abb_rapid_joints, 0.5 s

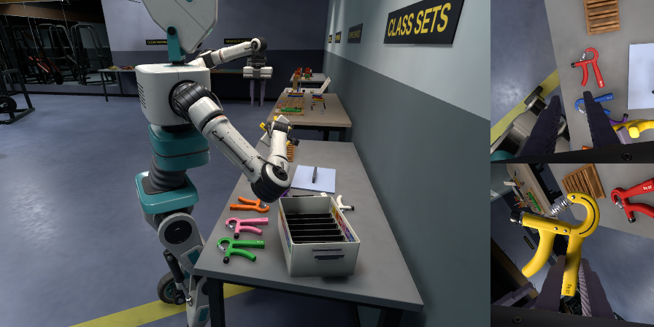R joints 31 47 -47 122 -108 32 -67, 453 4 244, 39 87 -30, -68 5 -73, 21. L joints 106 33 -85 92 -76 104 -68, 467 154 342, -1 2 -100, 78 -63 -1, 34. Torso joints 387. Base. Camera -163 -1005 606, 40 82 -40, 90 -44 -1
T_ROB_R: MoveAbsJ [31.1,46.9,-47.3,122.3,-108.0,31.8,-67.2], vmax, fine, tool0;
T_ROB_R: g_MoveTo 21.1;
T_ROB_L: MoveAbsJ [106.3,33.2,-85.4,91.6,-75.8,103.8,-68.5], vmax, fine, tool0;
T_ROB_L: g_MoveTo 34.2;
Set_torso [387.4];
Set_base [0.0,0.0,0.0];

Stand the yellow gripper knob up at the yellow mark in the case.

T_ROB_R: MoveAbsJ [30.2,30.7,-62.1,110.7,-132.6,9.1,-99.7], vmax, fine, tool0;
T_ROB_R: g_MoveTo 0.0;
T_ROB_L: MoveAbsJ [109.1,21.8,-88.9,80.4,-74.2,101.0,-69.7], vmax, fine, tool0;
Set_torso [388.2];
